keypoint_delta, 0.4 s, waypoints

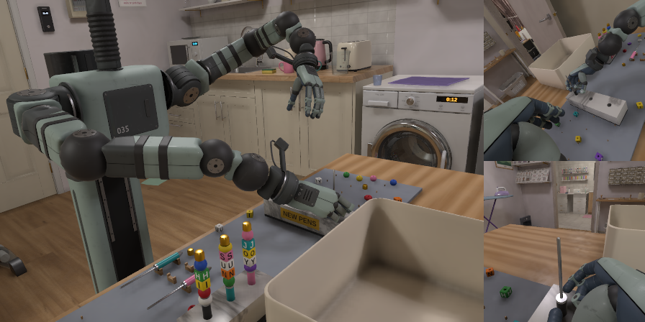R 163 346 682, 52 65 56, 73 0 -68, 14, tips 14 21 90, 14 58 92, 5 37 62, -8 34 55. L 130 193 933, -32 94 -13, -38 -1 92, 81, tips 13 10 103, 18 -89 104, 3 -89 105, -11 -90 102. Base. Camera 410, -3 32 95, 100 8 0

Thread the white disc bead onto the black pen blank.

R473472474499499504505498498t500497500i500502500m500500500r500500500 L500500499 B500500500
